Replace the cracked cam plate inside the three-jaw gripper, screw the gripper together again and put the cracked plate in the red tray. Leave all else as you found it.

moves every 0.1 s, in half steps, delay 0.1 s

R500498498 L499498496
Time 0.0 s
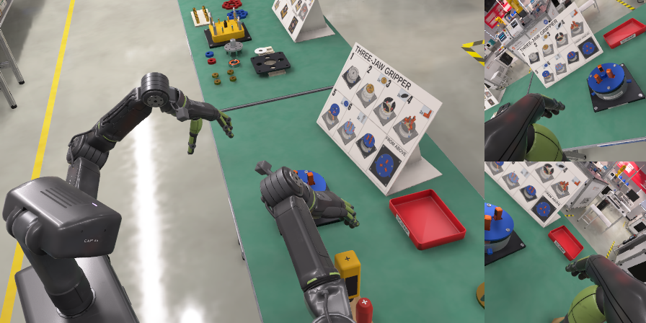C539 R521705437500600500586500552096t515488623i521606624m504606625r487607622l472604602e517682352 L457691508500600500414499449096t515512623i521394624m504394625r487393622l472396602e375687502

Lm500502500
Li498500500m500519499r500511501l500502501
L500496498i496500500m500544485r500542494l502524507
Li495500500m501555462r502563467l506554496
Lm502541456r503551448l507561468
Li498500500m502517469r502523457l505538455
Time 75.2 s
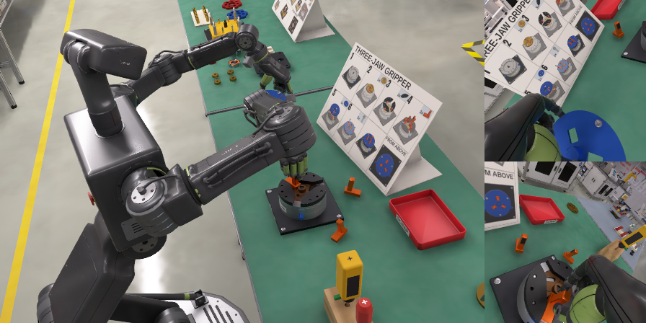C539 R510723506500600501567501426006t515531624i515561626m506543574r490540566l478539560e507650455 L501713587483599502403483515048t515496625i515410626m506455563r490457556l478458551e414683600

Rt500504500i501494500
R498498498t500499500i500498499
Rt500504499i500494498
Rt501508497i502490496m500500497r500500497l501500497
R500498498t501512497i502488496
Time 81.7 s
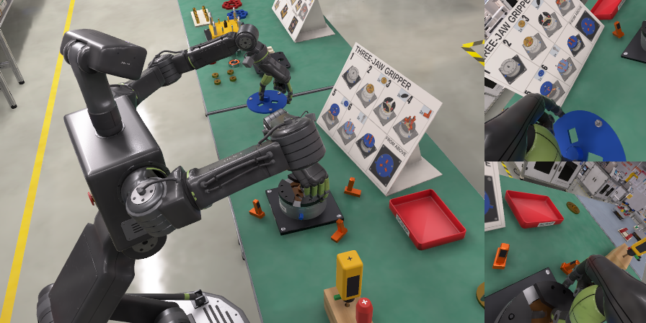C539 R522731493500600501567501426019t515522624i515570625m507543571r490540563l479539557e511649443 L501713588483599502403483515048t515496625i515410626m506455563r490457556l478458551e414683600

R498464492500498500500m500500497r500500497l500500498
R497446484m500500497r500500497l500500498
R490454461500492500500
R481484428500482500500i502487497m500500497r500501497l500501498e500476429
R476510405500476500500
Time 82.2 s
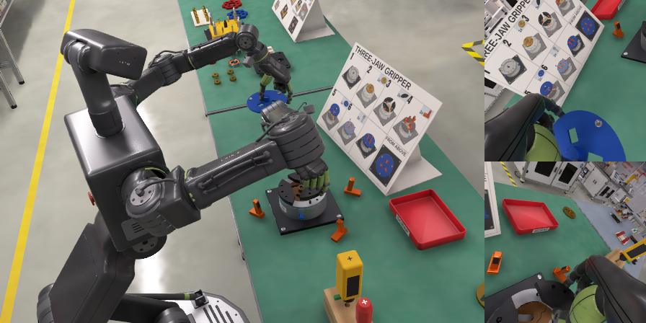C539 R521722487500600501571501429019t515523624i514571625m507543567r490540559l479539553e510643433 L501713588483599502403483515048t515496625i515410626m506455563r490457556l478458551e414683600

R477520397500474500500
R479534408500478500500t500513497m500501498r499501499l500501499
R481556428500482500500
R486576454500488500500e511562465
R492588479m500501499r500502499l500501499e518578490
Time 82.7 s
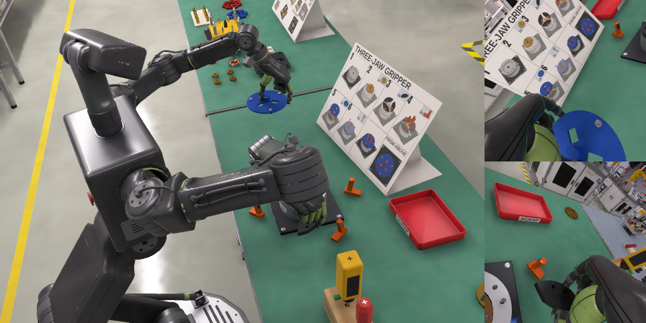C539 R515733464500600501584501445020t515523624i515571625m507544564r490542557l478541552e511650413 L501713587483599502403483515048t515496625i515410626m506455563r490457556l478458551e414683600

R497574495e516570507
R500546498e509548504
R498520498500500500500e504528499
hold
hold
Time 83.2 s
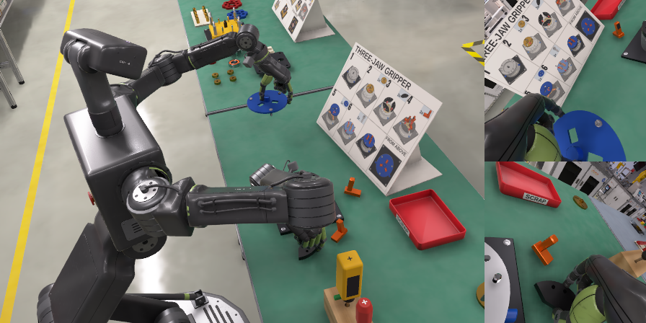C539 R515747463499600501584501446020t514523624i515571625m507545563r490543556l478542551e513661413 L501713587483599502403483515048t515496625i515410626m506455563r490457556l478458551e414683600

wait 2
Rt501507499i501493499
R500496498t500501500i500499500
R500492498t500498500i500502500
R500484498t500496500i500504500
R498460500
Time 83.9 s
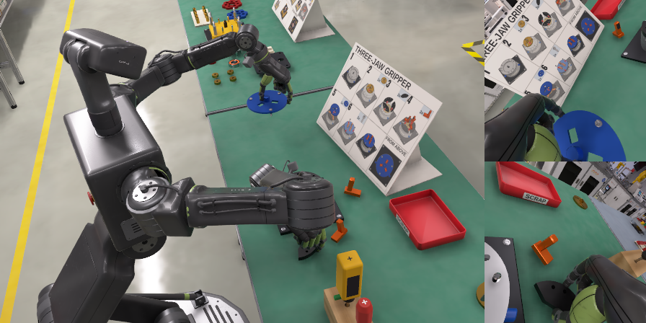C539 R515746463499600501584501446023t514521624i515573625m507545563r490543556l478542551e513661412 L501713587483599502403483515048t515496625i515410626m506455563r490457556l478458551e414683600

R498436502t500497500m500500501
R494428511500494500500i500501500m500499505r500500503l500499501
R489432525500484500500m500498507r500498506l501498505
R486450540500474500500m500498508r500496505l500498504
R482470549500468500500m500500506r500498505l501499506
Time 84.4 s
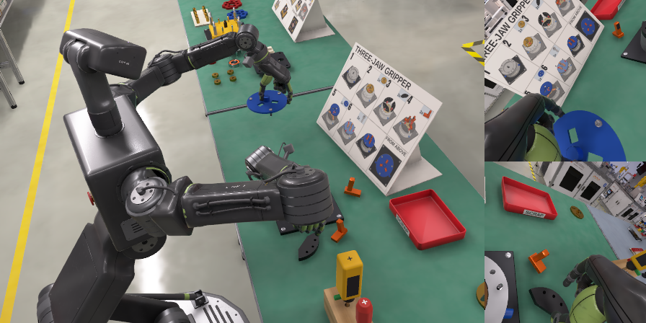C539 R514730467500600501588501453027t514518624i515575625m507543569r490542560l478540554e511652412 L501713587483599502403483515048t515496625i515410626m506455563r490457556l478458551e414683600

R479480555500466500500r500501503
R479482555500464500500m500501502r500501503l501500504
R479482555500464500500r500500502e499482537
R479482555502464500500e497482535
R479482555502466500500r500499501
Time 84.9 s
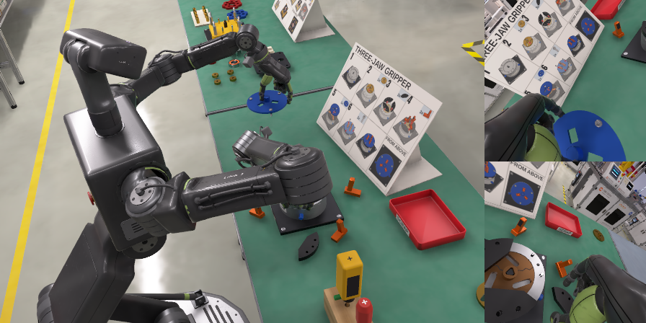C539 R508725482499600500599501484027t514517624i515575625m507544574r490541565l479539559e511647422 L501713587483599502403483515048t515496625i515410626m506455563r490457556l478458551e414683600

R481482555502466500500
R481482555500464500500
R480486551500466500500
R483508538502474500500
R489530525502482500500
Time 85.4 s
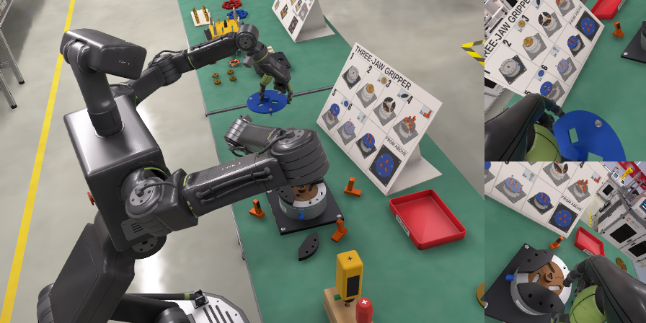C539 R503721497500600500599500516027t514517624i515575625m507544574r490540566l479539560e511646429 L501713587483599502403483515048t515496625i515410626m506455563r490457556l478458551e414683600

R494536511
R498532500
R499526496
R499518496
R498510498
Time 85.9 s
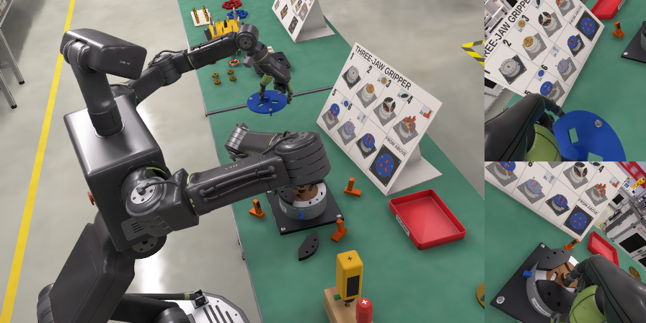C539 R502730499499600501598500521027t514517624i515575625m507544574r490540566l479539560e512651432 L501713587483599502403483515048t515496625i515410626m506455563r490457556l478458551e414683600

R500502498t501500500i500501500
Ri500502500
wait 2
Ri500503500
Rt500505500i500496500
hold
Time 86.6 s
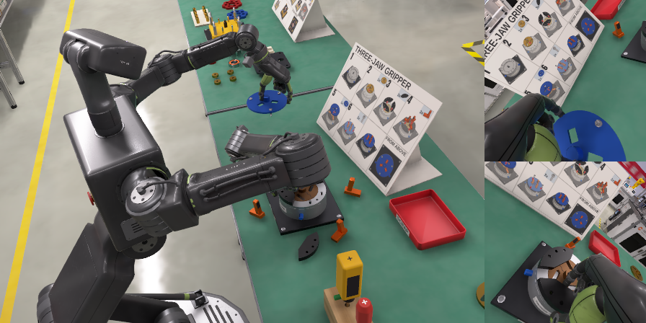C539 R502731499500600501598500521026t515518624i515574625m507544574r490540566l479539560e512651433 L501713587483599502403483515048t515496625i515410626m506455563r490457556l478458551e414683600

Rt500505500
Rt500505500i500501500
Rt500503499i500497499
Rt500507498i501491498m500500498r500500498l500500498
Rt501511497i502485497m500500497r500500497
Ri502487498m500500497r500500497l501500497
R498492498t501512498m500500497r500500497
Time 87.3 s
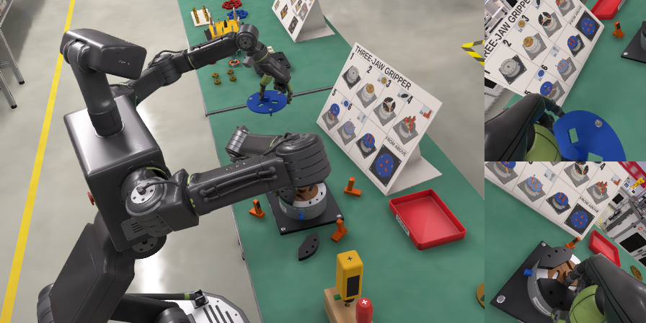C539 R502731499500600501598500521020t515523624i515571625m507544571r490540564l479539558e512651433 L501713587483599502403483515048t515496625i515410626m506455563r490457556l478458551e414683600

R498482498m500500497r500500497l501501498
R492466502500498500500m500500497r500500497l500500498
R484448510500496500500m500500497r500500497l500500498
R464460526500490500500e489470527
R440496545500482500500m500500497r500501497l500501498e489490566
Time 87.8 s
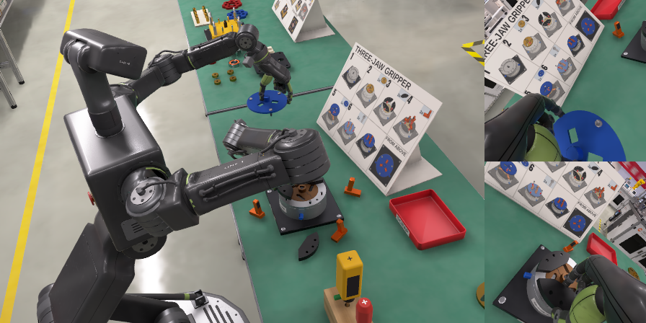C539 R500723501500600501597500523019t515523624i516571625m507544567r490540559l479540554e511646434 L501713587483599502403483515048t515496625i515410626m506455563r490457556l478458551e414683600

R422524557500478500500
R417532562500478500500m500500497l500501498
R422536559502480500500
R431544551502480500500m500501498r499501499l500501499
R450560533500486500500
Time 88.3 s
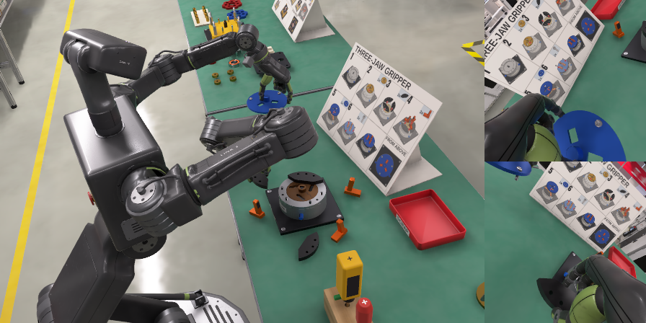C539 R480731517500600501591500541019t515523624i516571625m507544563r490541557l478541552e506652459 L501713588483599502403483515048t515496625i515410626m506455563r490457556l478458551e414683600

R475574515502494500500
R492566502502498500500i501488497r500502499l500500499
R499542496
R501520496
hold
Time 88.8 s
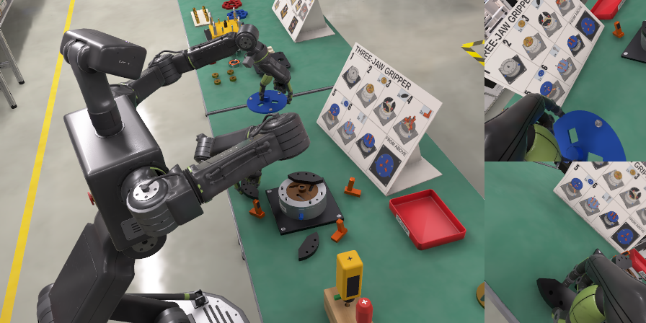C539 R475746520500600501589500546020t515523624i516571625m507545562r490543556l478542551e505662466 L502713587483599502403483515048t515496625i515410626m506455563r490457556l478458551e414683600

hold
R498498498
hold
Rt501506499i501494499 Lt502480499i501521499
R500496498t500501500i500499500
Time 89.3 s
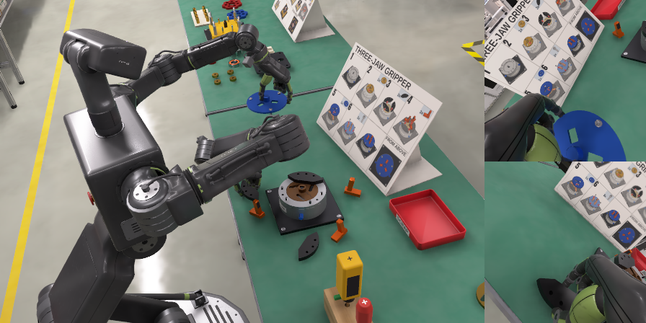C539 R475747520500600501589500546020t515523624i516571625m507545562r490543556l478542551e505662466 L501713587483599502403483515048t515496625i515410626m506455563r490457556l478458551e414683600

R500492498t500498500i500502500
R500490498t500496500i500504500
R499472496
R501442496
R517432494500492500500t500498500m500499505r500498504l501499504 Lt500481499
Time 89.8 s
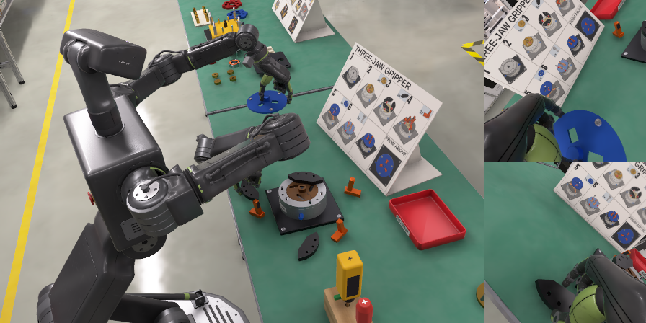C539 R475742520500600501589500546026t515519624i516575625m507545562r490543556l478542551e505658464 L501713587483599502403483515048t516496625i514410625m506455563r490457556l478458551e414683600

R541446491500478500500m500498507l500499503
R561462487500466500500m500499508r500498507l501498506
R568468484500462500500m500500506r500500504l500499503
R570472483500462500500i500501500m500500505r500500502
R571472485500462500500r500500502l500500502
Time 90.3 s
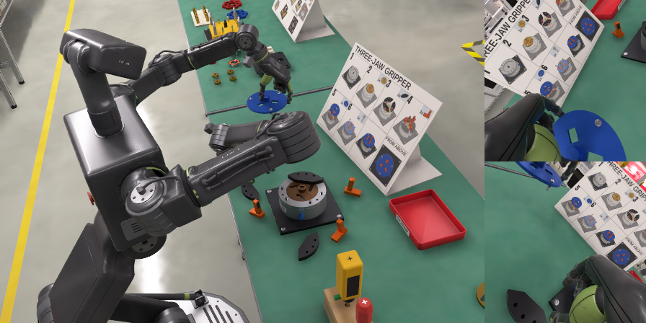C539 R489730518500600501575500567027t515517624i516575625m507544572r490541562l478539556e511648441 L502713587483599502403483515048t516496625i514410625m506455563r490457556l478458551e414683600

R571472485500462500500
R571472485500462500500r500500502
R571474485500462500500r500500502l501500502
R571472485500462500500e488474453
R563482487500466500500
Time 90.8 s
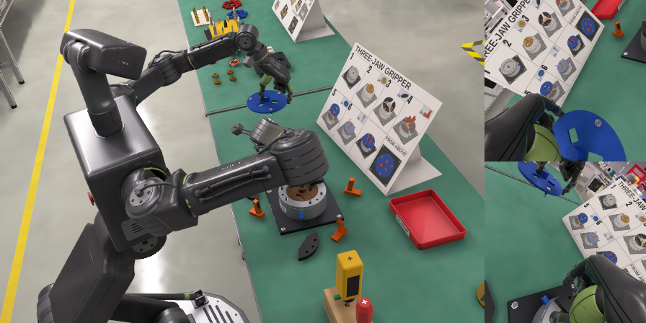C539 R508724515499600500547500588027t515517624i516576625m507543574r490541565l479539559e510643423 L501713587483599502403483515048t516496625i514410625m506455563r490457556l478458551e414683600

R551504489500472500500 Lt499481500
R531524492500482500500
R513534495500492500500
R502532498r500499500
R498526498
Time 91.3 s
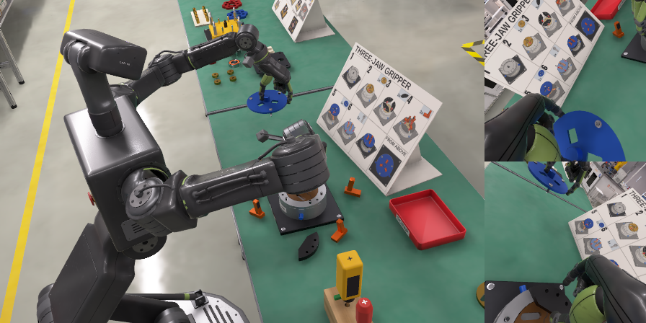C539 R518728513499600500531501595027t515517624i516576625m507543574r490541566l479539560e511646421 L502713587483599502403483515048t514496625i514410625m506455563r490457556l478458551e414683600

R497516496
hold
Ri499500500
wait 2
Rt499504500i500495500
Lt502480499i502521499
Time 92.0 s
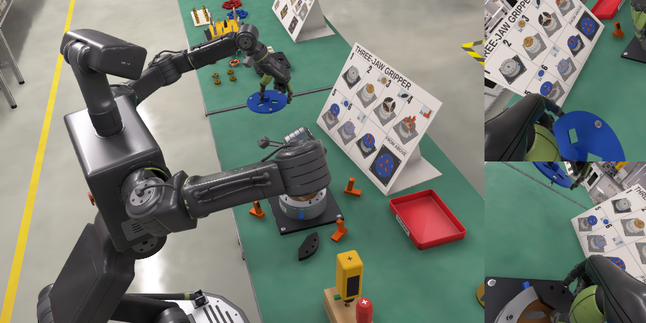C539 R518731513499600500531500595026t515519624i515576625m507543574r490540566l479539560e511647422 L501713587483599502403483515048t514496625i514410625m506455563r490457556l478458551e414683600

Rt500501500i500495500
Rt500498500i500495500
Ri500495500
Rt500505499
Rt501511498i501493498m500500497r500501498l500500498
Rt501516497i502490497r500500497
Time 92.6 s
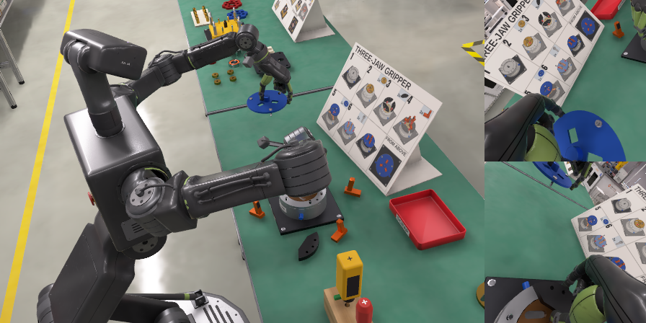C539 R518731513499600500531500595022t515520624i515570626m507543574r490540566l479539560e511648422 L501713587483599502403483515048t515496625i515410626m506455563r490457556l478458551e414683600

R498494498i502489497m500500497r500500497l501500497
R498484498i502488497m500500497r500500497
R498466502m500500497r500500497l501501498e498496492
R500448508m500500497r500500497l500500498e498496492
R502462528500508500500m500500497r500500497l500500498e500492520
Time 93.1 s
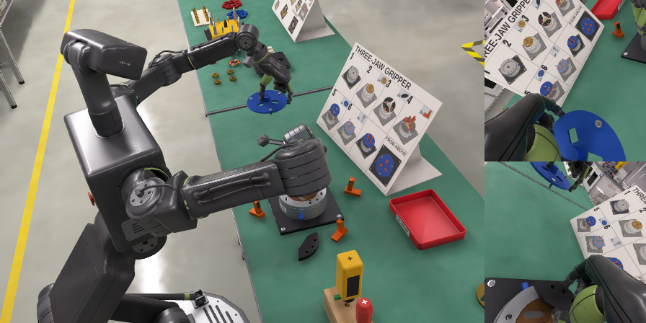C539 R518726513499600500531500595020t515522624i516570625m507543569r490540561l479540556e511646420 L501713587483599502403483515048t515496625i515410626m506455563r490457556l478458551e414683600

R506502558500516500500e505504564
R508536580500520500500m500500497r500501497l500501498e507522594
R510548586500522498500
R509548584502524498500
R508550576502522498500m500501498r499501499l500501498
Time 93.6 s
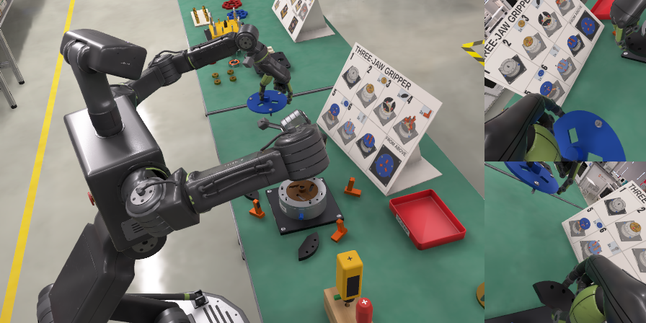C539 R520730529499600499543501590020t515522624i516570625m507543565r490541558l479541553e512650437 L501713588483599502403483515048t515496625i515410626m506455563r490457556l478458551e414683600

R505552556502516500500
R504556528
R501550506502502498500i501488497m500501500r500502499e503550516
R499534496e506544499
R499516496
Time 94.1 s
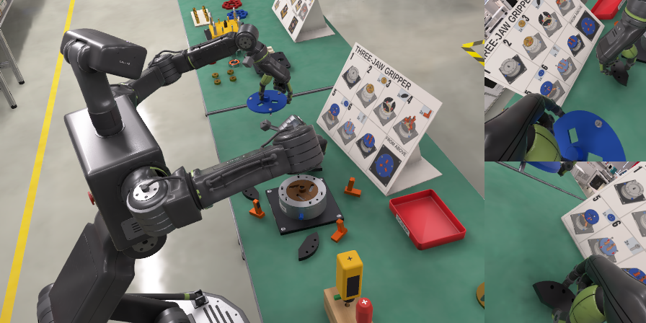C539 R521745542499600500553501585020t515522624i516570625m507545563r490543556l478542551e511664451 L501713588483599502403483515048t515496625i515410626m506455563r490457556l478458551e414683600

hold
R500498498
hold
hold
hold
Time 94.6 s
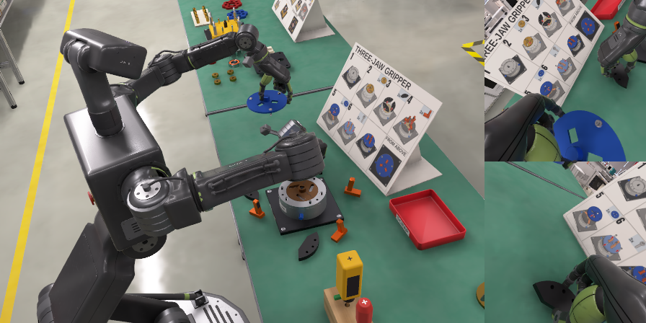C539 R521746542500600500554500584020t515522624i515570625m507545563r490543556l478542551e511665451 L501713588483599502403483515048t515496625i515410626m506455563r490457556l478458551e414683600

Lt503480500i501521499
hold
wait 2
Lt500480499
Rt501507499i500494499
R499496496t500499500i500499500
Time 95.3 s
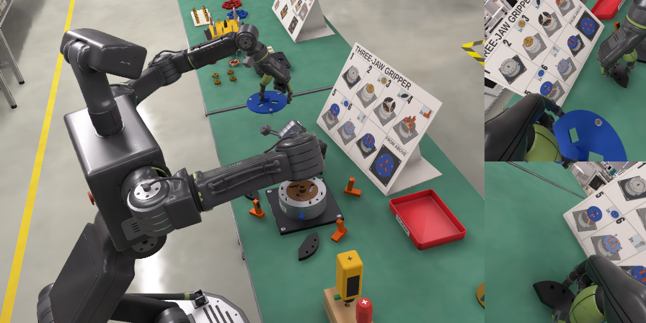C539 R521746542500600500554500584021t515522624i515570625m507545563r490543556l478542551e511665451 L501713587483599502403483515048t517496625i515410626m506455563r490457556l478458551e414683600

R499492496t500498500i500502500
R500490498t500496500i501504500
R500474498
R500448498i500503500m500500501r500499501l500500501
R497428486500502500500m500499505r500497503l500500503
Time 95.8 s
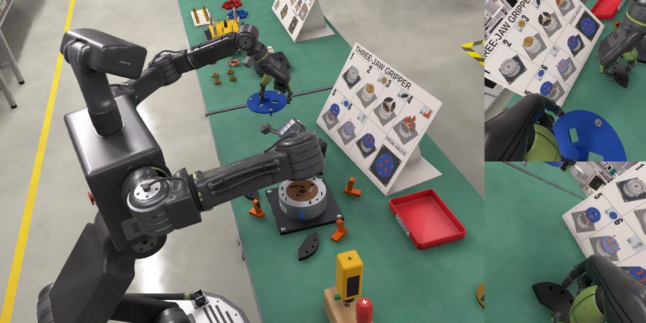C539 R522742542500600500554500584027t515518624i516574625m507545563r490543556l478542551e511661450 L501713587483599502403483515048t516496625i515410626m506455563r490457556l478458551e414683600

R491422467500506500500i499501500m500500506r500498506l500499503 Lt499480499
R488432443500510502500i500501500m499500506r500500505l501498505
R483452420500514502500i500501500m499500505r500500503l500499503
R482468404500518500500m500499505r500500502l500500503
R481474400500520500500r500500502l500500502
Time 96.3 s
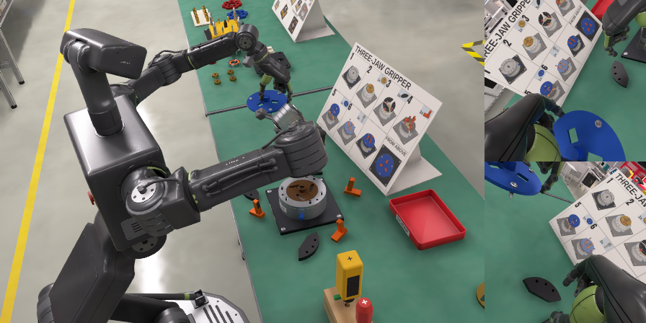C539 R519726528500600501561499579028t515517624i515576625m506544571r490541562l478540556e512650434 L501713587483599502403483515048t515496625i515410626m506455563r490457556l478458551e414683600

R480476402500518500500r500500502
R480476402498518500500r500500502l501500501
R483492416498516502500r500500502l501500501
R487518439498512502500e495506458
R493536465r500499501l500499501
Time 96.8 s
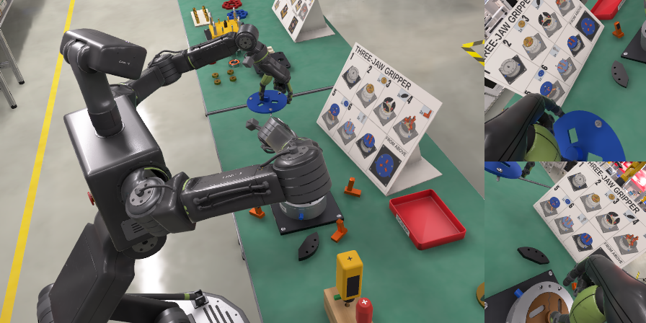C539 R515721506500600502572499569028t515517624i515576625m507544574r490541565l479540558e510648416 L501713587483599502403483515048t515496625i515410626m506455563r490457556l478458551e414683600

R497536486
R499528496
R498520498
R498512498 Lt502480500
hold
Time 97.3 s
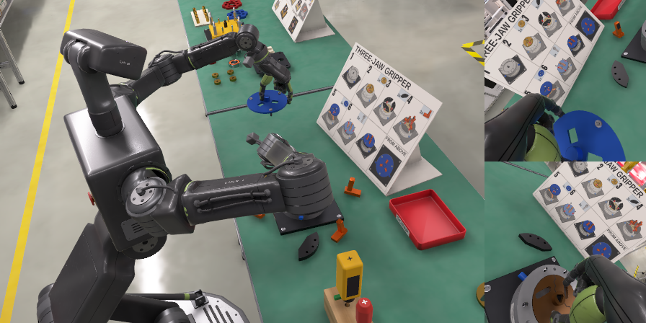C539 R514730501499600501574500568028t515517624i515576625m507544574r490540566l478539559e511652415 L501713587483599502403483515048t515496625i515410626m506455563r490457556l478458551e414683600

R500500498
hold
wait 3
R498498500
hold
hold
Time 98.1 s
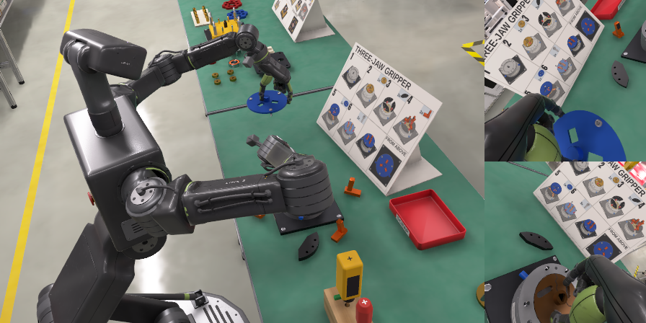C539 R514731502499600501574500568028t515517624i515576625m507544574r490540566l478539559e512652415 L501713587483599502403483515048t515496625i515410626m506455563r490457556l478458551e414683600

hold
Rt500505500i500495500
hold
Ri500495500
Rt500504500i500495500
hold
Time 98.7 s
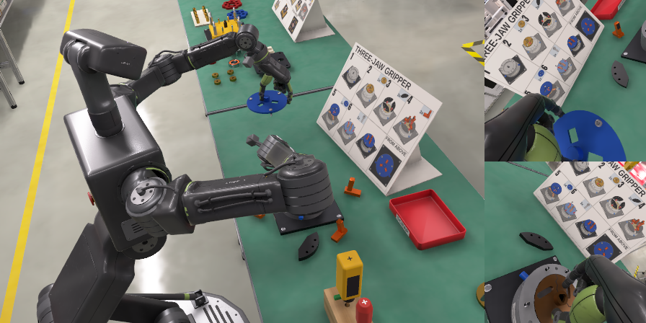C539 R514731502499600501574500568020t515522624i515570625m507544574r490540566l478539559e512652415 L501713587483599502403483515048t515496625i515410626m506455563r490457556l478458551e414683600

Rt500503500i500495500
Rt500503500i500495500
Rt500504500i500495500
Rt500504500i500495500
Rt500504500i500495500
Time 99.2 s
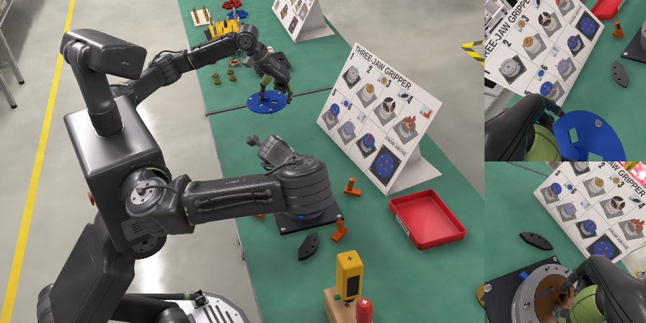C539 R514731502499600501574500568011t515528624i515564626m507544574r490540566l478539559e512652415 L501713587483599502403483515048t515496625i515410626m506455563r490457556l478458551e414683600

Rt500504500i499500500
Rt499500500i500497499
Rt501508498i502489497m500500499r500500499l501500499
Rt501516495i503481493m500500497r500500497l501500497 Lt500480499
Rt502522492i504476490
Ri504478491m500500497r500500497l501500497
R497490496t502522492i504478491m500500497r500500497l501501497
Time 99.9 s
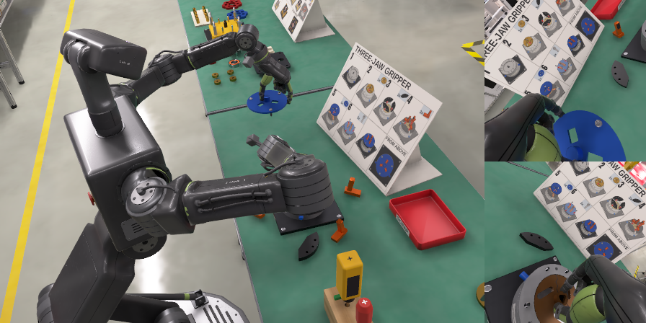C539 R514731502499600501574500568007t515530624i515561625m507544571r490540563l479539556e512653415 L501713587483599502403483515048t515496625i515410626m506455563r490457556l478458551e414683600

R497480496m500500497
R499464496t502521493i504477491m500500497r500500497l500500498
R499448496m500500497r500501497l500500498
R489450517
R472460551m500500497r500501498l500501498e500470557
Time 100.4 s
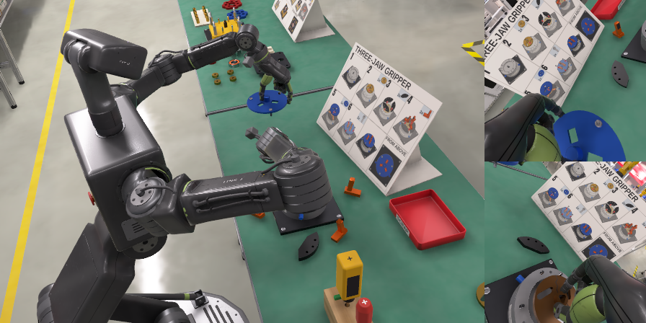C539 R514723502499600501574500567007t515530624i515561625m507544567r490540559l479540553e510649413 L501713587483599502403483515048t515496625i515410626m506455563r490457556l478458551e414683600

R459480578500502500500e503478593
R452498594m500500497r499501498l500501499e503494612
R448510596e498506617
R447510597e489506615
R451522588m500501499r500502499l500501499
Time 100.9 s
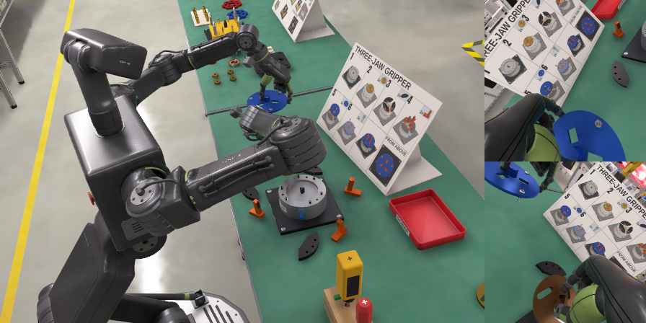C539 R501723527499600500574501567007t515530624i516561625m507544563r490541556l478541551e510646443 L501713588483599502403483515048t515496625i515410626m506455563r490457556l478458551e414683600

R457540578
R470566553
R484588524
R496582503
R501552494
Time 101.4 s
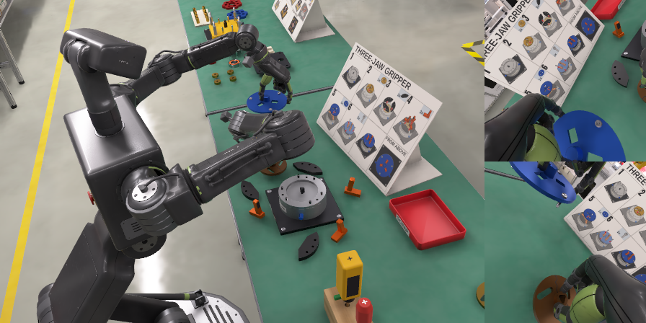C539 R494741540499600500574501567008t515530624i516561625m507545562r490543556l478542550e507659461 L501713588483599502403483515048t515496625i515410626m506455563r490457556l478458551e414683600

R501520494
R499504496
hold
hold
hold
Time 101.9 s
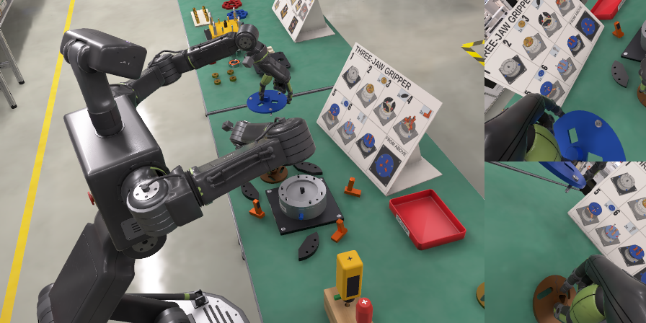C539 R494744540499600501574500567008t515530624i516561625m507545562r490543556l478542550e507661461 L501713588483599502403483515048t515496625i515410626m506455563r490457556l478458551e414683600

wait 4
R499496496t501511497i502489497
R499494496t499500500i500499500
R499490496t500498500i500502500
R500482498t500496500i499504500
R499460496t500490499i499511499m500500502r500499502l500499501
R501434494t500486500i499517500m500497504r500496503l501498505
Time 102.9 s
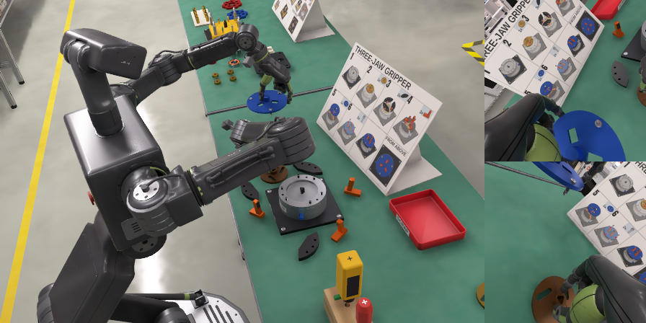C539 R494742539499600501574500567013t515527624i516564626m507545562r490543556l478542550e508658460 L501713587483599502403483515048t515496625i515410626m506455563r490457556l478458551e414683600

R507414486500502500500t500489500i500513500m499498508r500499505l500499504
R517412474m499498508r500499504l501498504
R537442450500506500500m500500506r500501505l500499504
R554476426500512500500m500501504l501499504
R562498414500514500500r500501503e516492417
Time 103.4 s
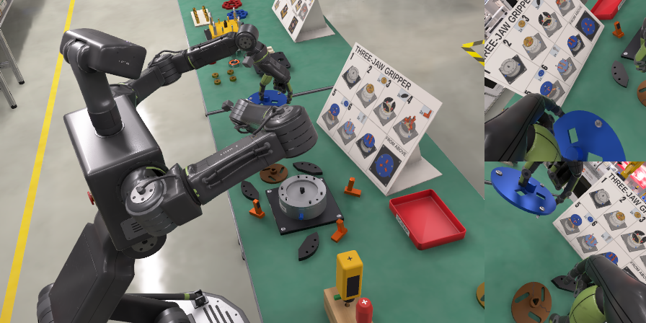C539 R500724532499600501577500564032t515514624i515579626m506543572r490541563l478539557e510648446 L501713588483599502403483515048t515496625i515410626m506455563r490457556l478458551e414683600

R564502413500512500500r500500502
R562504414500512500500l500500501 Lt502480500
R562504414498514500500r500499501
R562504414498512500500r500499501
R562504416500512500500
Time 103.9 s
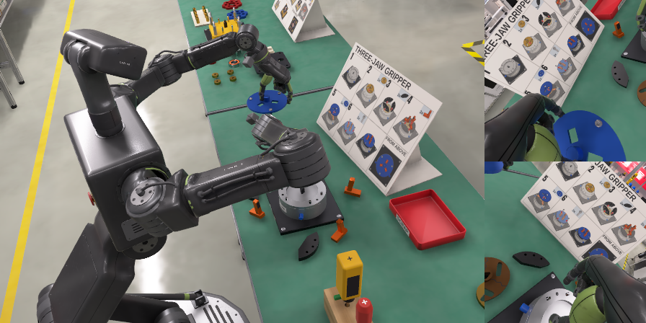C539 R518725509499600501584500554033t515514624i515579626m506544574r490541565l479539559e511649422 L501713587483599502403483515048t515496625i515410626m506455563r490457556l478458551e414683600

R564504413500512500500e490506420
R564504413500512500500
R562504414500514498500
R562504416500514498500e481524428
R562502416500512500500e479534429
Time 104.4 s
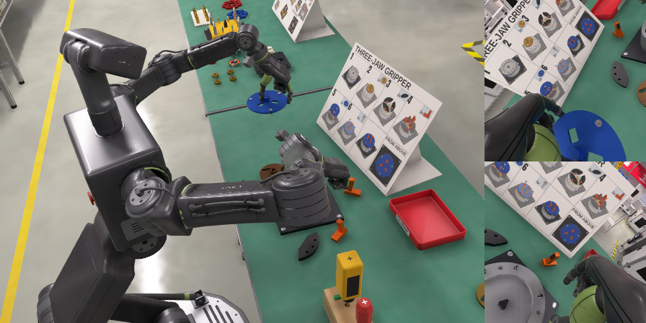C539 R535726486500600501590500544033t515514624i515579626m506544574r490540566l479539560e507652400 L501713587483599502403483515048t516496625i515410626m506455563r490457556l478458551e414683600

R562504414500512500500e476530435
R562504414500512500500
R557504421500512500500
R535500452500508500500
R510500481
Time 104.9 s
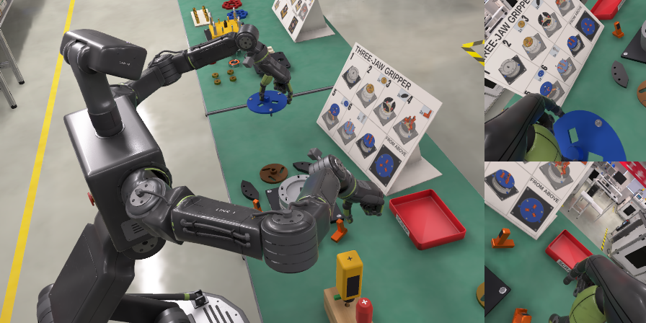C539 R552728464499600502594500534033t515514624i515579626m506544574r490540566l479539560e501658386 L501713587483599503403483515048t516496625i515410626m506455563r490457556l478458551e414683600

hold
hold
Lt500480499
hold
R498498502
R496498503
